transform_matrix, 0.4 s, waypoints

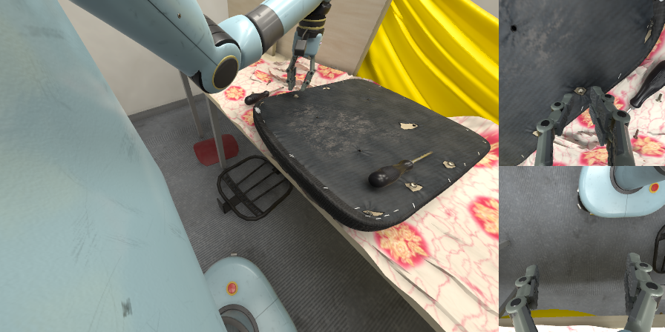R 217 -242 744, 0 0 -100, 0 100 0, 104. L 546 426 843, 1 0 -100, -50 87 -1, 24. Camera 116 63 1104, 34 52 -78, 83 -55 0
right matrix: -1.000 0.000 0.003 0.217 0.000 1.000 0.000 -0.242 -0.003 0.000 -1.000 0.744; gripper: 0.104
left matrix: -0.865 -0.501 0.014 0.546 -0.502 0.865 0.001 0.426 -0.012 -0.006 -1.000 0.843; gripper: 0.024

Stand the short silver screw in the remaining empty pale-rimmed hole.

right matrix: -1.000 0.000 0.003 0.217 0.000 1.000 0.000 -0.242 -0.003 0.000 -1.000 0.743
left matrix: -0.293 -0.956 -0.009 0.540 -0.956 0.293 0.005 0.456 -0.002 0.010 -1.000 0.844
